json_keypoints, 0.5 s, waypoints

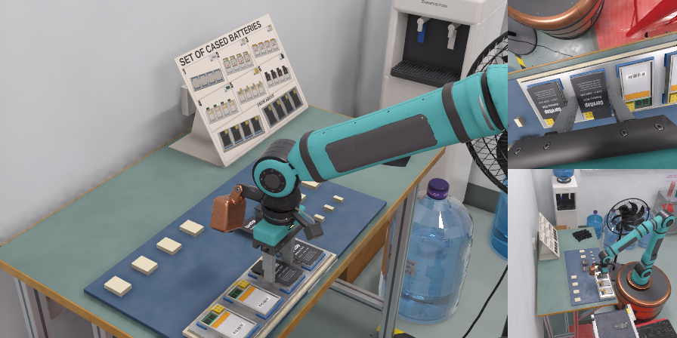R 511 88 52, 0 0 -100, 2 100 0, 53. Camera 34 904 863, 47 -71 -53, -84 -55 0
{"arm": {"points": [511.6, 87.6, 172.4, 510.4, 51.2, 52.4, 511.8, 124.6, 52.5]}}

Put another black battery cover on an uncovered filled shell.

{"arm": {"points": [511.8, 87.3, 168.7, 510.6, 52.3, 48.7, 512.0, 122.7, 48.8]}}
